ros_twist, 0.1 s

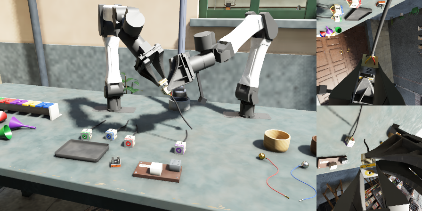R 337 -52 1018, 23 67 -70, -57 68 46, 28. L 337 -24 992, 54 -81 -24, 82 44 35, 30. Camera 1189 46 1246, -93 -11 -34, -12 99 0

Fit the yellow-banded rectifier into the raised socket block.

right_twist: {linear: {x: 0.001, y: 0.007, z: -0.010}, angular: {x: 0.00, y: 0.00, z: 0.00}}
right_gripper: {position: 0.018}
left_twist: {linear: {x: 0.000, y: 0.000, z: 0.000}, angular: {x: 0.00, y: 0.00, z: 0.00}}
left_gripper: {position: 0.020}
